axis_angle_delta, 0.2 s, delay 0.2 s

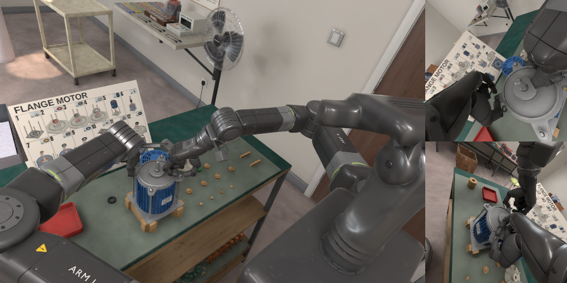R 434 -51 1044, 0 0 -100, 59 80 0, 6, tips 17 32 107, 19 61 108, 7 45 65, -10 42 57, -22 41 51. L 534 52 1042, 0 1 -100, -85 52 1, 6, tips 17 -31 107, 20 -62 108, 6 -43 71, -10 -41 62, -21 -39 57. Base. Camera -4 337 1664, 52 -59 -62, -64 -75 17

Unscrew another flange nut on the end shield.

right position: 0.0 -0.1 0.0; rotation: 0.00 0.01 -1.00 36.4; thumb: 0.0 -0.1 0.0; index: -0.1 0.1 0.0; middle: 0.0 -0.1 0.8; ring: 0.0 -0.3 0.7; little: 0.1 -0.3 0.7
left position: 0.2 -0.1 0.1; rotation: -0.01 0.00 -1.00 36.4; gripper: 0.6; thumb: 0.0 -0.1 0.0; index: -0.1 0.0 0.0; middle: 0.0 0.0 0.3; ring: 0.0 0.0 0.2; little: 0.1 -0.1 0.2
base: 0.0 0.0 0.0
